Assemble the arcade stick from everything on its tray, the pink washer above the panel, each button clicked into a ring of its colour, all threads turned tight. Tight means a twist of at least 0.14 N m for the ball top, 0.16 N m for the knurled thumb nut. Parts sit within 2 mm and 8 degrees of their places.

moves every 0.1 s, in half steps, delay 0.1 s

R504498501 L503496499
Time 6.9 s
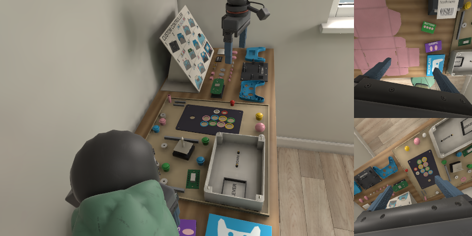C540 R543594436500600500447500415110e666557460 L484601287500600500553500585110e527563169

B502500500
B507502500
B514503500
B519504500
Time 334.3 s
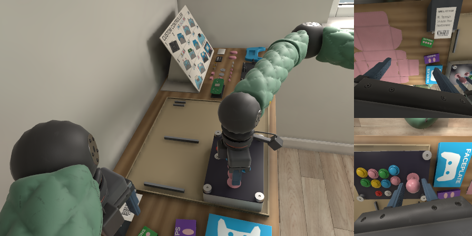C540 R528637348500600500506500400045e607591446 L465601293500600500553500585110e508566176

R502496501500422500500
R503496499500466500500
R503498499
hold
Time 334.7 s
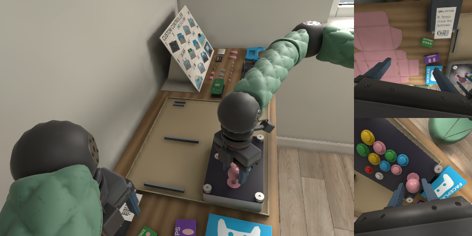C540 R528637348500600500558500418045e607590446 L465601293500600500553500585110e508566176

R503498499500500500460
R503498499500514500460
R503498502500534500460
R503498502500562500490
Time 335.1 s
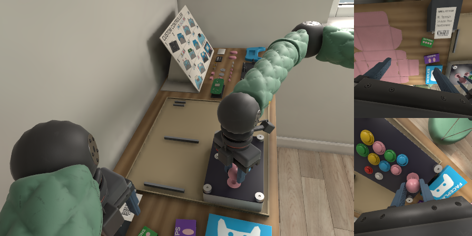C540 R528637347500600500555500416033e606591446 L465601293500600500553500585110e508566176

R502498501502588501490
R503498499502602501490
R503498502500606500500
R503498502500608500500
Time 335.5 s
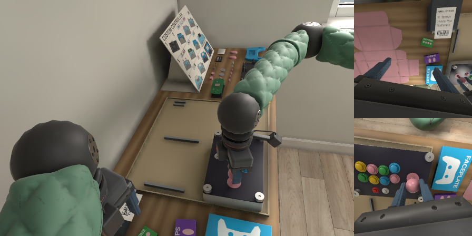C540 R528637347500600500497500400033e606591445 L465601293500600500553500585110e508566176

R504498501500608500500e497500498
R504498501500608500500
R503498499501606498500
R503498499501606498500
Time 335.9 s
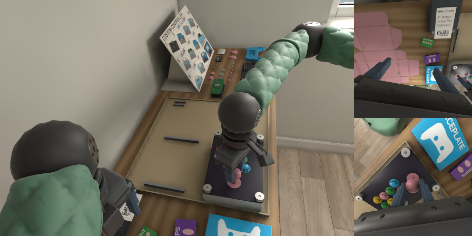C540 R528637348499600499425499434033e607591446 L465601293500600500553500585110e508566176

R503498499500608500500
R504498501500610500500
R504498501500608500500
R503498499498604499500
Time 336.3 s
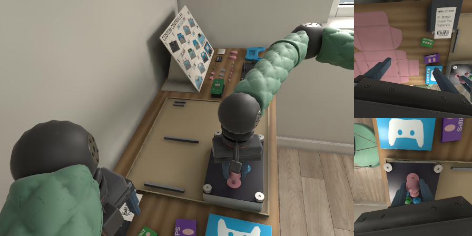C540 R528637348499600500401499511033e607592446 L465601293500600500553500585110e508566176

R503498499498608499500
R503498499500606500500
R503498499500608500500
R503498499498606499500
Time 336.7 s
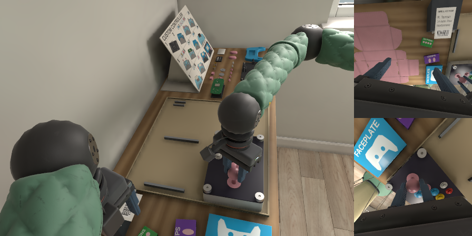C540 R528637348500600500440499580033e606593445 L465601293500600500553500585110e508566176

R503498499498606499500e498506499
R503498499499606502500
R503498499499608502500
R503498499497608501500
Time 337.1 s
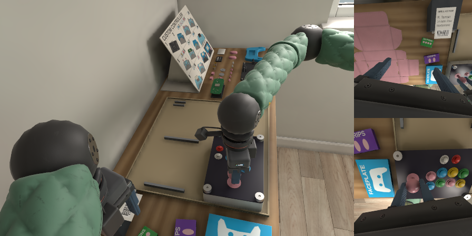C540 R528637348500600501516499599033e606593445 L465601293500600500553500585110e508566176

R503498499497606501500
R503498499499606502500
R503498499500606500500
R502498501497606501500
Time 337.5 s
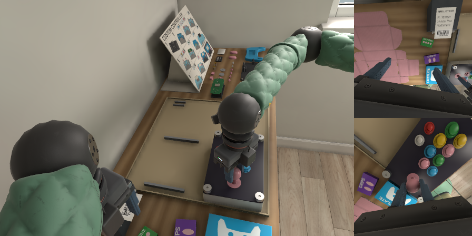C540 R528637348500600501583500555033e606595445 L465601293500600500553500585110e508566176

R502498501499608502500e498506499
R502498501499594502500
R502498501500552500500
hold
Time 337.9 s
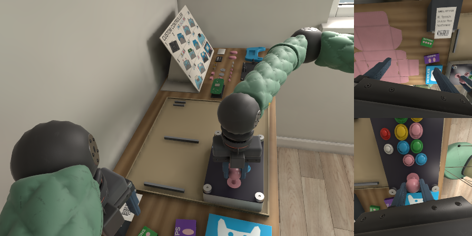C540 R528637348500600500598500481033e606596445 L465601293500600500553500585110e508566176

hold
R503498499501478503512
R503498499501454503500
R502496501502426501500
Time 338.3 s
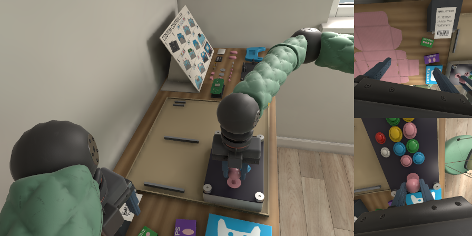C540 R528637348500600500598500481033e606596445 L465601293500600500553500585110e508566176

R502496501500404500500
R503496499500396500500
R504498501499396502500
R503496499499394502500
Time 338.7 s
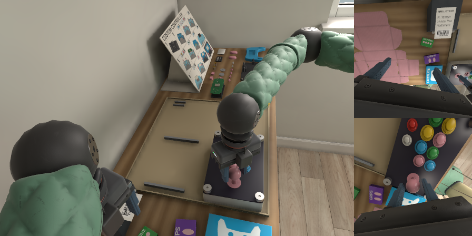C540 R528637348500600500589500546045e606595445 L465601293500600500553500585110e508566176

R502496501500392500500
R502496501500392500500
R503498499500392500500e497496498
R503498499500392500500
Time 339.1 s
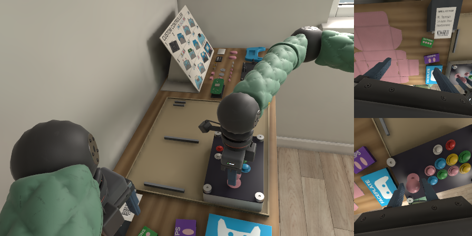C540 R528637348500600500528500596045e606594445 L465601293500600500553500585110e508566176

R503496499500394500500
R504498501499392502500
R503498502499394502500
R502498501500396500500
